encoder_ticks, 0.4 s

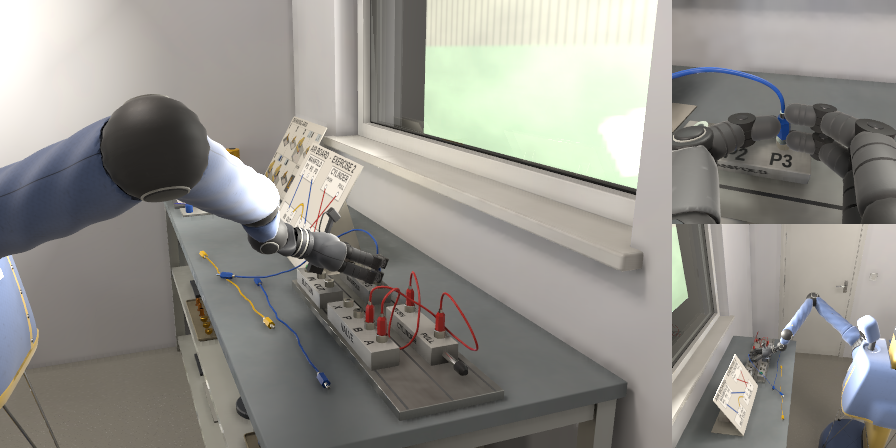R joints 118 34 -121 119 -32 -46 -124, 896 -29 92, 88 27 -39, 27 -96 -6, 4, tips 0 -15 160, 15 10 162, -15 13 161. Torso joints 376. Base. Camera 573 -1284 538, 18 95 -27, 98 -19 -1
3392,2435,670,3406,1688,1522,641,4,0,-15,160,15,10,162,-15,13,161,376,0,0,2048

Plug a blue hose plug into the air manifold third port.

3383,2433,665,3405,1700,1509,630,0,0,5,145,15,-7,150,-15,-6,151,375,0,0,2048
